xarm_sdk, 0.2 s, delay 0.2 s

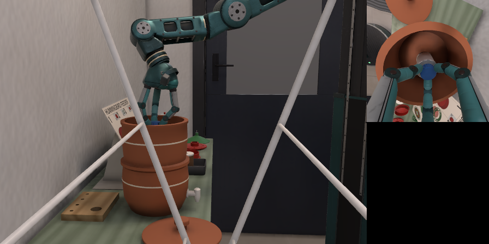R 619 4 249, 14 -2 -99, 78 -61 12, 27, tips 0 -21 152, 20 11 153, -19 11 153. Base. Camera 858 1000 418, -30 -94 -17, -95 31 -1
arm.set_servo_cartesian([618.7, 4.1, 248.6, 172.8, -4.3, 52.5])
arm.set_gripper_position(155)
arm.move_thumb(0.0, -20.5, 152.1)
arm.move_index(19.5, 11.3, 152.6)
arm.move_middle(-19.2, 11.1, 153.0)
base.move(0.0, 0.0, 0.0)

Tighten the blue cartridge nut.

arm.set_servo_cartesian([620.2, 2.6, 248.4, 179.4, -0.9, -1.0])
arm.set_gripper_position(70)
arm.move_thumb(0.0, -9.0, 147.4)
arm.move_index(3.9, 2.4, 144.6)
arm.move_middle(-3.0, 1.3, 144.6)
